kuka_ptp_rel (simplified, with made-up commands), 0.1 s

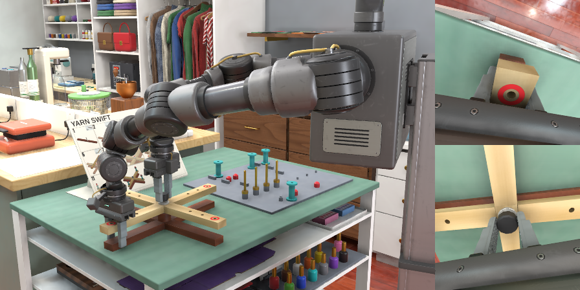R joints 86 -10 -109 43 -74 11 -26, 605 -9 94, 0 0 -100, -15 -99 0, 31. L joints 81 0 -128 36 -58 24 31, 654 165 18, 0 0 -100, 96 -26 0, 36. Torso joints 831. Base. Camera -132 1239 600, 40 -88 -24, -91 -41 -1

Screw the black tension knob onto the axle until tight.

R: PTP_REL {A1 0.15, A2 -0.06, A3 -0.66, A4 0.52, A5 0.46, A6 0.01, A7 12.05}
R: GRIP(0.3)
L: PTP_REL {A1 -0.12, A2 -0.13, A3 -0.13, A4 -0.32, A5 0.06, A6 0.16, A7 -0.08}
L: GRIP(25.8)
